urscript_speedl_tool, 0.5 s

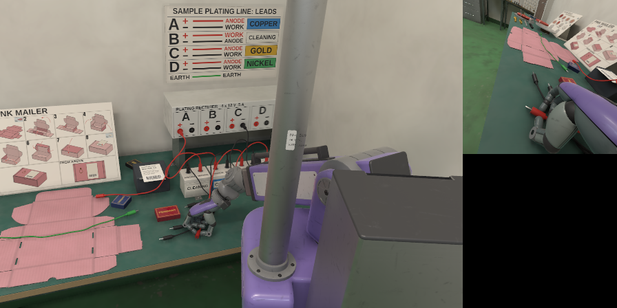R -60 823 987, -2 97 -23, -97 4 23, 0, tips 17 35 105, 19 60 104, 6 36 87, -9 31 78, -18 33 70. Base. Camera 819, 3 47 88, 100 -5 0

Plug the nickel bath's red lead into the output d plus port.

speedl(in_tool([0.001, 0.001, -0.005, 0.00, 0.00, 0.00]), a=5)
rq_move(254)
set_thumb([0.004, 0.036, -0.023])
set_index([0.006, -0.030, -0.024])
set_middle([0.002, -0.005, -0.013])
set_ring([0.000, -0.003, -0.010])
set_little([0.005, -0.003, -0.013])
set_base([0.000, 0.000, 0.000])
